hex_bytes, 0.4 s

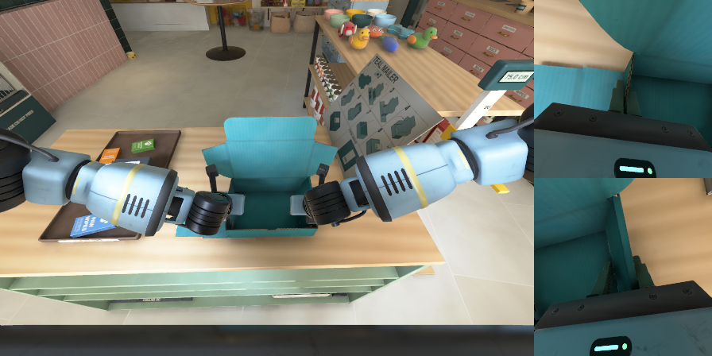R 113 509 312, -2 87 49, 100 1 2, 35. L -109 507 344, 5 73 68, 100 0 -8, 2. Base. Head 0 50. Camera 539, 0 77 64, 100 0 0

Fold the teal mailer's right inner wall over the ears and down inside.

7E88948347FF7FF7FECA3800800800800800800FED800800800800800
